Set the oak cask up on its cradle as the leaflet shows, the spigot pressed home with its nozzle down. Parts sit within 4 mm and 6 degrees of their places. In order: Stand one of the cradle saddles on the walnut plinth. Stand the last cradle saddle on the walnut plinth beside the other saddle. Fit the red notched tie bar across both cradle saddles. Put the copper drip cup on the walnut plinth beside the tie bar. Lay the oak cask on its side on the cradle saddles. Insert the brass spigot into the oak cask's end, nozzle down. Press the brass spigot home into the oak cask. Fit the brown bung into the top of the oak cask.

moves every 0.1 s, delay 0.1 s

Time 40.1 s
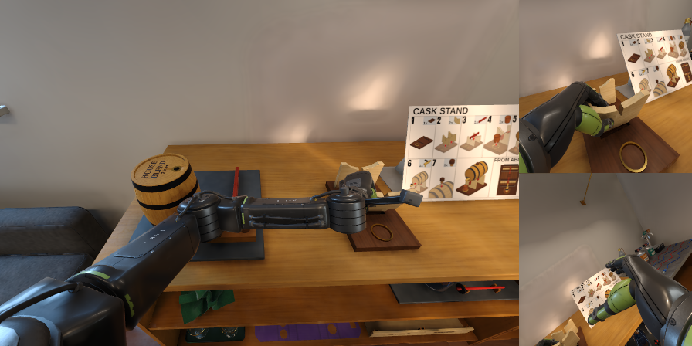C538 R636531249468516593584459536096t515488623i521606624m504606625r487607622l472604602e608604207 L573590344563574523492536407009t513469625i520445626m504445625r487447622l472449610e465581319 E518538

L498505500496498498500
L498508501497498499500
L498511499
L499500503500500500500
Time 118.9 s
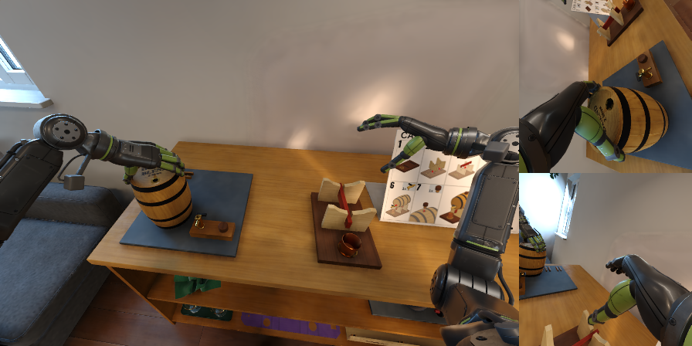C541 R569567354434572522457440567096t515488623i521605624m504606625r488607622l472603603e596601281 L424589353491594533404501472096t515524617i522384618m504383620r488387618l472392600e384571267 E487541

Lt503506496i500496497m500495496r501495496l500495496
L501500499501501500500t499512488i500487489m500489490r501484487l497482483
Lt494509488m500489490r500487489
Lt497505491i500493494m500493494r499491492
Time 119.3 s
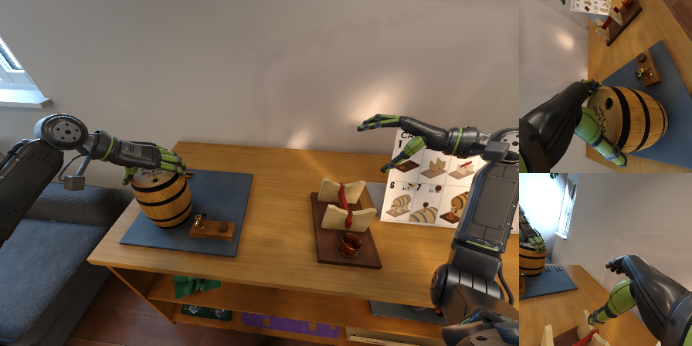C541 R569567354434572522457440567096t515488623i521605624m504606625r488607622l472603603e596601281 L424590352491594533404501473096t517532611i522377613m504376614r488378612l472386595e384571267 E487541

Lt500501497
Lt503501500i499500500
Lt503501500
hold
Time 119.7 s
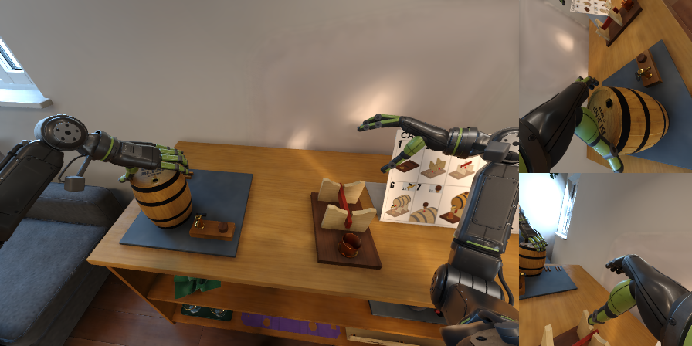C541 R569567354434572522457440567096t515488623i521605624m504606625r488607622l472603603e596601281 L424590352491594534404501473096t513536606i521370607m504369608r487369604l469375584e384571267 E487541

Lt501500501
hold
L499497499
L499489499
L499480499
L500476499500500501500
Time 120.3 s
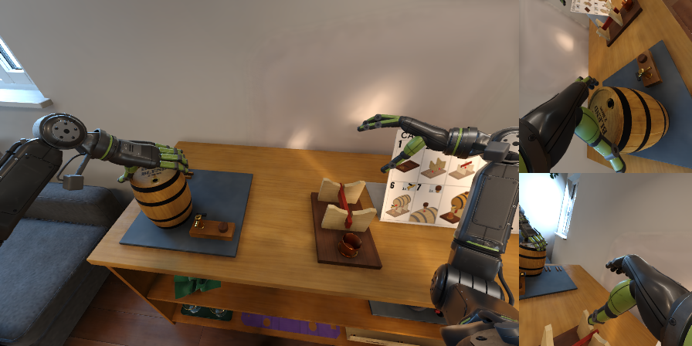C541 R569567354434572522457440567096t515488623i521605624m504606625r488607622l472603603e596601281 L424588352491594534404501473096t515536606i521370607m504369608r487369604l469375584e384570267 E487541

L500477499
L500486498
hold
hold
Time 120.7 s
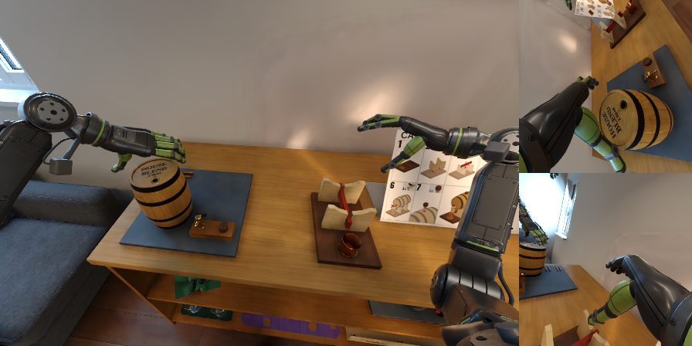C541 R569567354434572522457440567096t515488623i521605624m504606625r488607622l472603603e595601281 L424579352491594534404500473096t515536606i521370607m504369608r487369604l469375584e384566269 E487541

hold
hold
hold
hold
L499499499
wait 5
R486502502498498500500 L497498499498497496500t500496504i500506505m500506505r500506506l502505506
R472506505495495501500 L494496500497493492500t500488509i500512510m500512510r500512510l503510511
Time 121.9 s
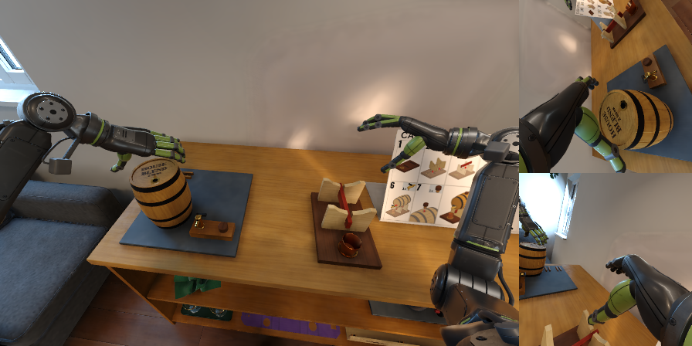C541 R569567354434572522457440567096t515488623i521605624m504606625r488607622l472603603e596601281 L424580352491594534404500473096t515536606i521370607m504369608r487369604l469375584e384566269 E487541

R461509506492494502500 L489494500495490490500t500488509i500512510m500512510r500511509l502511511
R454512506490494502500 L486492500494488488500t500491507i500513509m500512509r500512509l501511510
R451514506490494502500 L483490500494488488500t500495504i500513509m500513508r500512508l500511508
R451516505490494503500 L482491500494488488500t500496502i500507504m500506503r500511506l500504503
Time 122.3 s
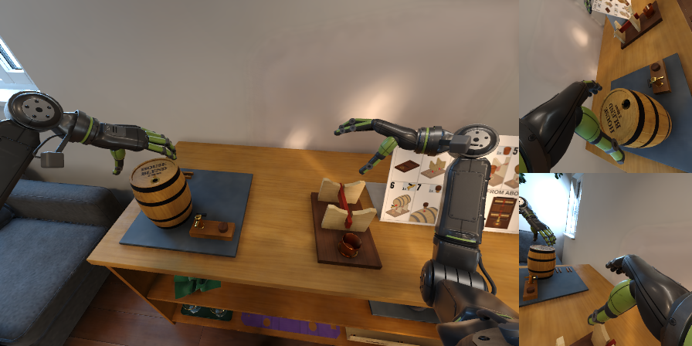C541 R554571356431572509453447570096t515488623i521605624m504606625r488607622l472603603e591602285 L421577353500596526409511460096t515524616i521384618m504383620r487382615l472388597e384566268 E487541

R453517504490495503500 L481491501494488488500t500496502i500505503m500506503r500506503l500504503
R453517504490496503500e475509509 L481493501494488487500t500494503i500503502
R453517503490496503500 L481494501494488487500t500495503i500502501m500501500
R452518503490496503500 L481496501494488488500t500487503i500510503m500506501
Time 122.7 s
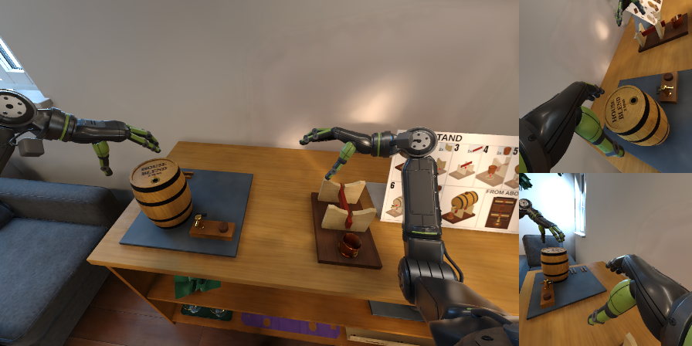C541 R533579358429569492449456574096t515488623i521605624m504606625r488607622l472603603e582605289 L413574353515597519421523443096t515518620i521392623m504392625r487393621l472395602e382566266 E487541

R453518503490497503500 L481497501494488488500t500499500i500501500m500501500
R453518503491497503500 L482499501493488488500t500494502i500502501m500502501e496497496
R453519503492498503500 L483501500493488487500t500503500i500496499m500498500e496500495
R453519502492498502500 L484504499493488487500
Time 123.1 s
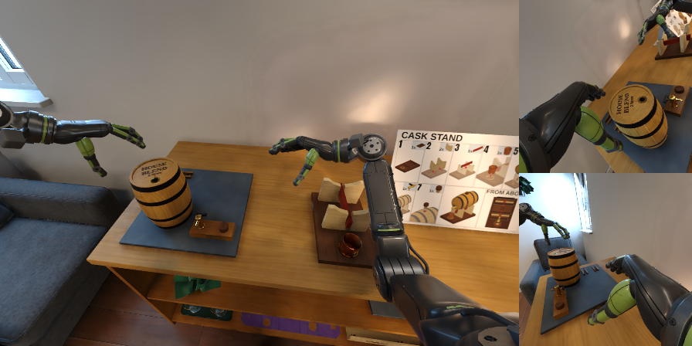C541 R512586359427564477446465576096t515488623i521605624m504606625r488607622l472603603e571608292 L406573354530594513438530427096t515511623i521396625m504395625r487393621l472396602e381566264 E487541

R454518503492498502500 L485509498493489487500t500502500
R454517504492499502500 L486511498494489487500
R453518503492499502500e475499505 L488515497494489487500
R453517503493499502500e481496507 L489518495493489487500
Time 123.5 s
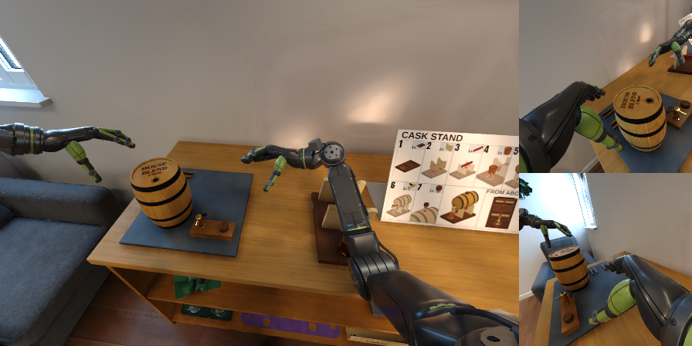C541 R491594360426558467444473579096t515488623i521605624m504606625r488607622l472603603e560609294 L400576354547588510458532415096t515513623i521395624m504394625r487393621l472396602e380569261 E487541

R454517504493499502500e487492510 L491521493493490487500
R454516504493500502500e490488514 L494525492493490487500
R454516505493500501500e488485515 L497528491494490487500
R455516506493501501500e476486514 L500530490494489486500
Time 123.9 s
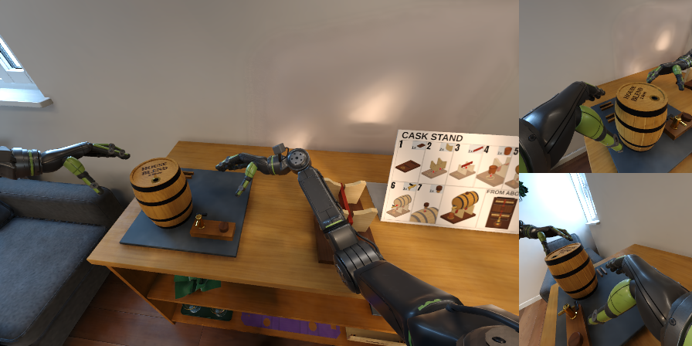C541 R470602361425552459443481580096t515488623i521605624m504606625r488607622l472603603e553606298 L396586351562578510478529407096t515512623i521395624m504394625r487393621l472396602e378575255 E487541

R454515506493501501500e466488510 L503530490494489486500
R454514504493500501500e461486508 L505531490494490486500
R463510502494500501500 L508529491494490486500
R473506501495500501500 L511526492495490486500
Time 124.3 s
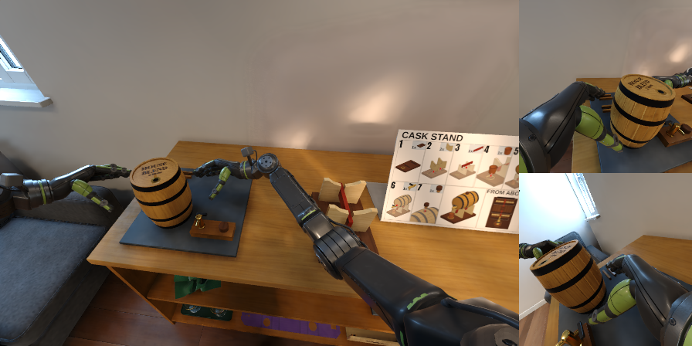C541 R449609363425546453443489581096t515488623i521605624m504606625r488607622l472603603e540600303 L397599348575564515499523403096t515512623i521395624m504394625r487393621l472396602e378585245 E487541

R487503500497501500500 L514521494495489486500
R497500499499501500500 L515516497494490487500
R502499499 L513508499495492489500
L511504501496493492500
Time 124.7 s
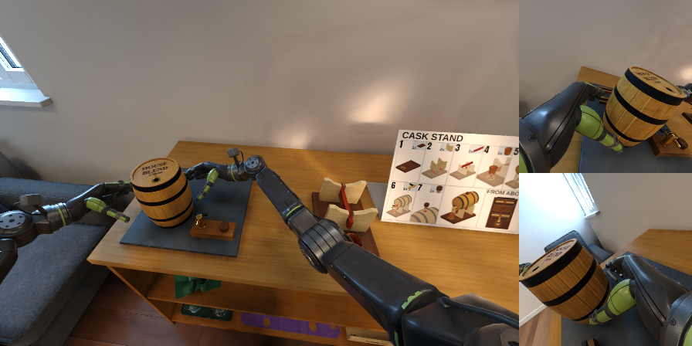C541 R441611363424544451443493582096t515488623i521605624m504606625r488607622l472603603e534597304 L402608346584549523519513403096t515512623i521395624m504394625r487393621l472396602e380592237 E487541

L506501501498496496500
hold
L501498499
hold
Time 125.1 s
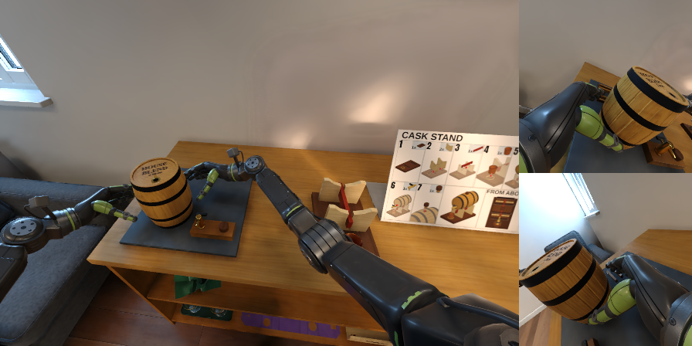C541 R441611363424544451443493582096t515488623i521605624m504606625r488607622l472603603e533597304 L404610347586543526526508404096t515512623i521395624m504394625r487393621l472396602e381593236 E487541

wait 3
R502499499 L502498499
R503499499 L503498499
hold
hold
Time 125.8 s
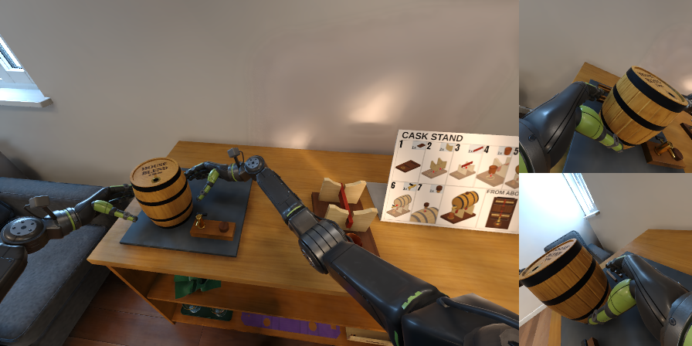C541 R442611363424544451443493582096t515488623i521605624m504606625r488607622l472603603e534597304 L405609347586543526525508404096t515512623i521395624m504394625r487393621l472396602e381593235 E487541

R502498499
hold
hold
R501499499
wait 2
R494498495 L508498503
R488497491e495498501 L514498507
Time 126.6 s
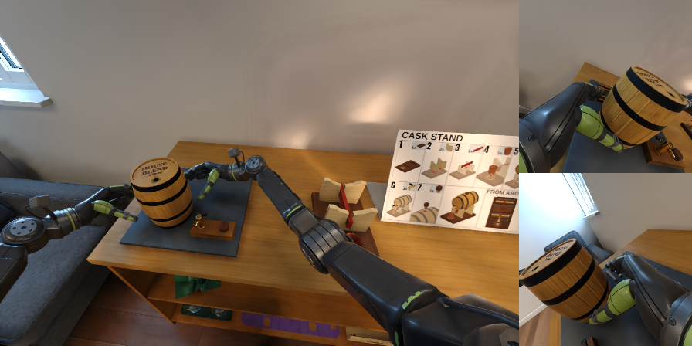C541 R442611364424544451443493582096t515488623i521605624m504606625r488607622l472603603e534597304 L405609347586543526525508404096t515512623i521395624m504394625r487393621l472396602e380593235 E487541

R485497490e497496502 L515498508
R487497492 L514499507
R488498492 L515499505i501501500
R488498491500499500500i501498501e493496501 L515498504
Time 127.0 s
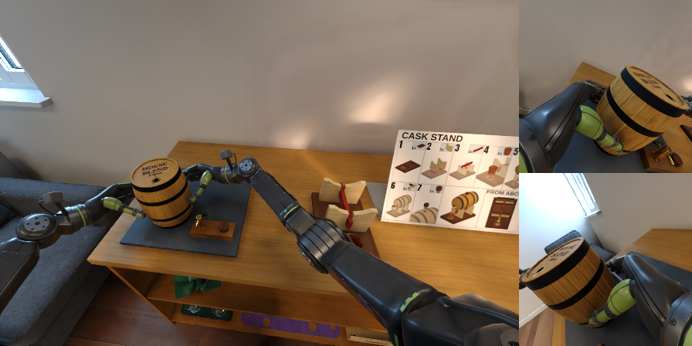C541 R436611361424544452444493582096t515488623i520608623m504606625r488607622l472603603e533597304 L410610350586543527526508404096t515512623i520392623m504394625r487393621l472396602e382594238 E487541

R488498490t501502501e494495502 L516498503500501500500i502504502
R487497490t503504502i502493503e494495502 L517498503t503493503i502506503
R489492491t505508503i502492503m500499501e497495504 L514493502500501500500t505489504i502508503
R493486493t507513505i502491503e502494506 L511487501t508484507i502510504m501503501
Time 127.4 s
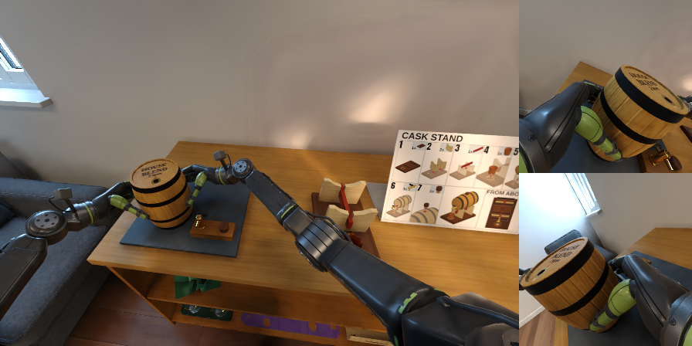C541 R432611359425544451443493582096t510478619i520611622m504608624r488607622l472603603e532596304 L413609352586544526525508404096t510523618i520388622m504392625r487393621l472396602e382594240 E487541

R495479494t509518508i502490504m501497501e502493506 L510481500t510481508
R495474494t512519508i503489504 L509477500t512478509i503510503
R495474494t514523509i503488505m501496501 L508477500t513476509i503511504
R494477494t515526510i503487505m501495501 L508479500t514474509m500503500
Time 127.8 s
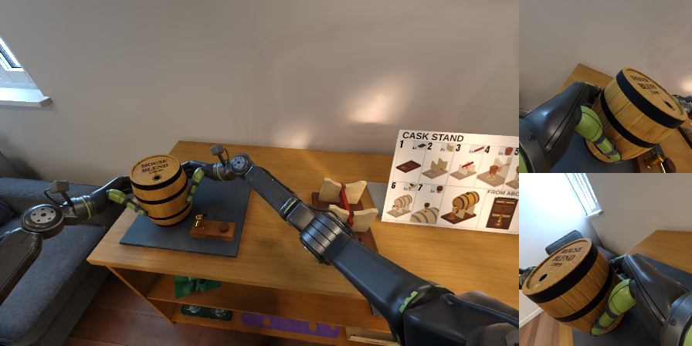C541 R432605358425544451443494582096t507476617i520611622m504609625r488607622l472603603e535593306 L414603352586544526525507404096t509524618i520390623m504392625r487393621l472396602e381591239 E487541

R494483493t516528510i502485505 L508486500t515471509i502513504
Rt517531510i502485505m500495501 Lt515470509m500504500
Rt517534511i502484505m500495501 L509496501t515469509i502515505m500504501
Rt517536511i502483506m500494501 Lt511477508i501511504m500503501r500504500l500502501
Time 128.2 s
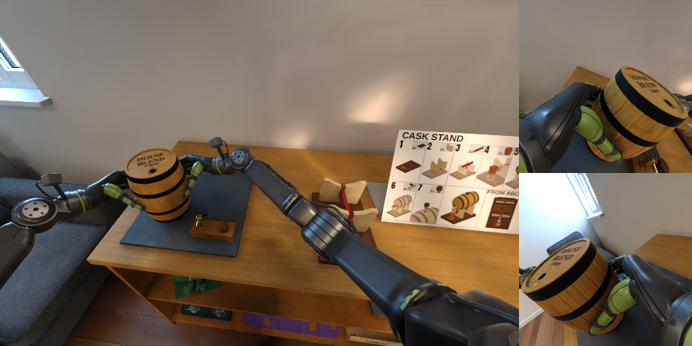C541 R432600359425545451443494582096t510476617i521611622m504608625r488607622l472603603e535592308 L414599351586545525524508403096t510523618i521390622m504392625r487393621l472396602e380589240 E487541

Rt517538510i502481506 Lt506480507i500509503r500505500l500503502
Rt517540510i501480506m500493501 Lt505482507i500507503
Ri501479506 Lt506482507m500502500
Lt508482508
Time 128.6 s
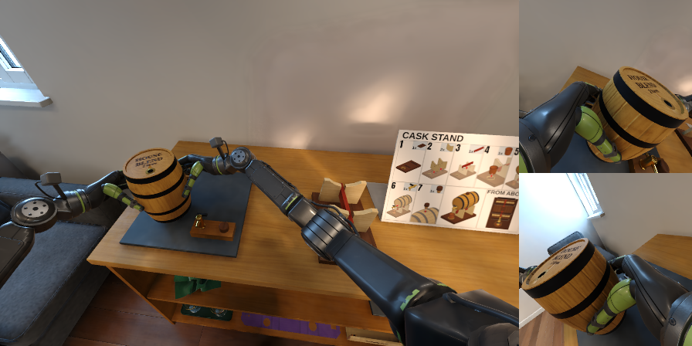C541 R432600358425544451443493582096t515476618i521611622m504608625r488607622l472603603e536592308 L414599352586544525525507403096t508524617i519390622m504393625r488397621l472398604e380589240 E487541

R494493494t507534510i500483506r500494500l500497502 L510494500t508482508
R497484491503500502500t502524509i500490504m500496501 L513485498504500501500e498496500
R501474488507500504500t501521508i500492503m500497501 L517475495508500502500e495494495
R510466481511500505500t506520508i501492503 L525467488512501504500e494496490
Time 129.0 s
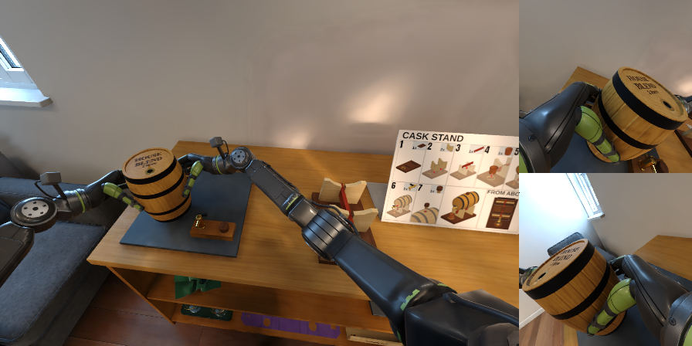C541 R433599358424545452443491582096t511476617i520610623m503608625r488602622l472600604e537592307 L415597351586544527525509404096t506524617i518390622m504393625r488398621l472399604e379589239 E487541

R519463474514500506500t510519508 L533465481515501505500t510482508e494497486
R525465469516500507500 L539466475517501505500
R527469466517499507500 L541470473518502505500
R528476464517499507500t507520508m501496500 L542477471517502505500
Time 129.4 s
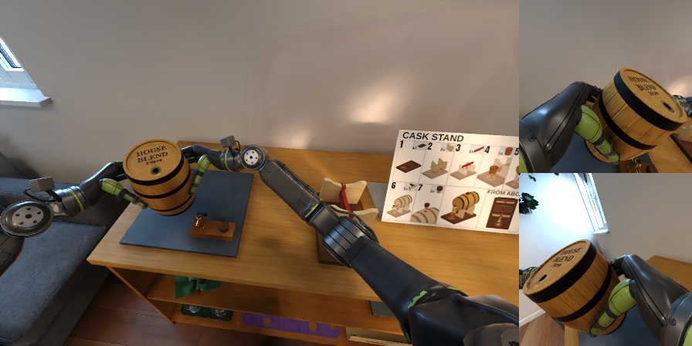C541 R442586352420547463446471579096t508475617i519610622m503608625r488601622l472600605e550598306 L424585345582545535523530408096t506524617i518390622m504393625r488398621l472399604e375586232 E487541

R529480462516500506500 L542481470517502505500
R530485460516500506500 L543485467517503505500
R531487458517500506500 L544488465518503505500
R531491457516500506500 L544491464517503505500
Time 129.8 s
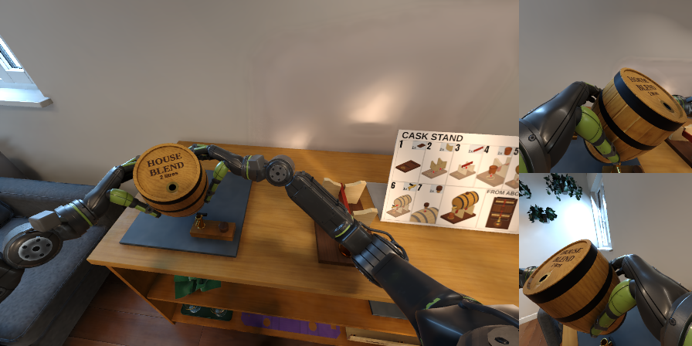C541 R456578339415548476451448570096t507475617i519611622m503608625r488601622l472600605e566604298 L438577332579542545517554418096t506525617i518391622m504393625r487398621l472399604e373584224 E487541

R530492458515500506500 L542492465516503504500
R523494464512501505500 L535493471513503503500
R515496472509501504500 L527494480509503502500
R505498483 L517496490505502501500
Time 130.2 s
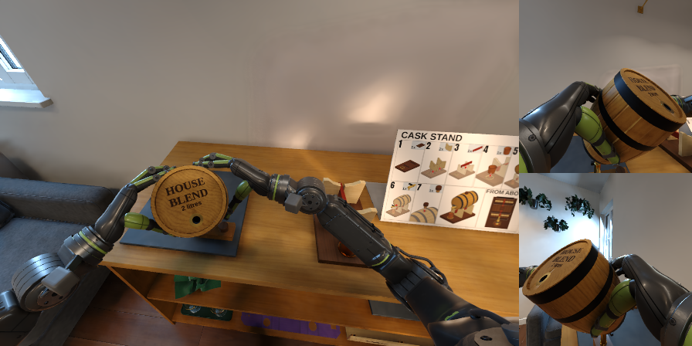C541 R470576326412545489457430557096t506475617i519611622m503608625r488601622l472600605e581608286 L452575319577538551510572431096t506526616i518390622m504393625r487398621l472399604e379595216 E487541

R498499491
hold
L506497499
R495498494
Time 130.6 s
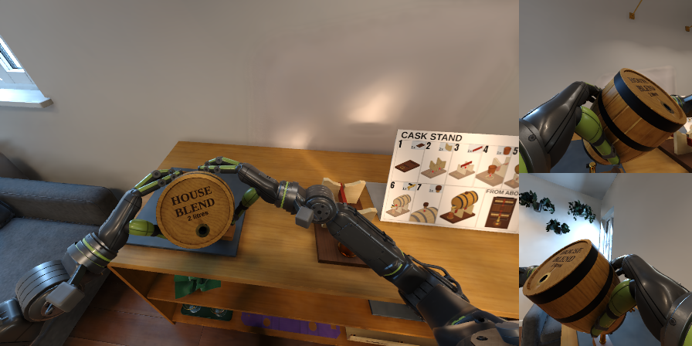C541 R473576323411544492459427555096t506475617i519611622m503608625r488601622l472600605e585608283 L455575317578537551508575434096t505527615i519390622m504393625r487398621l472399604e380596216 E487541

hold
hold
hold
B500499499
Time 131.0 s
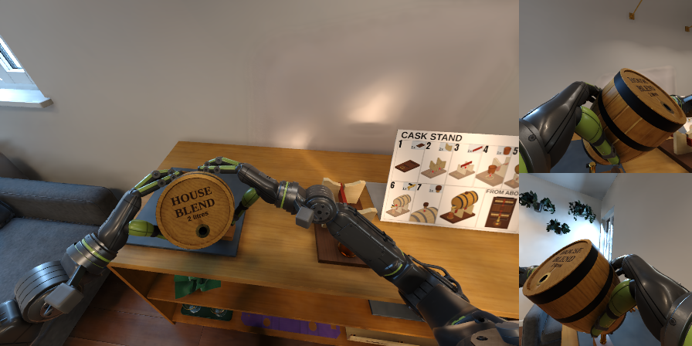C541 R473575322411544491459427555096t506475617i519611622m503608625r488601622l472600605e585608283 L455575316578537551508575434096t506527615i519390622m504393625r487398621l472399604e380596215 E487541

B497493491
L507497500 B491482475
B485470458
B480460445
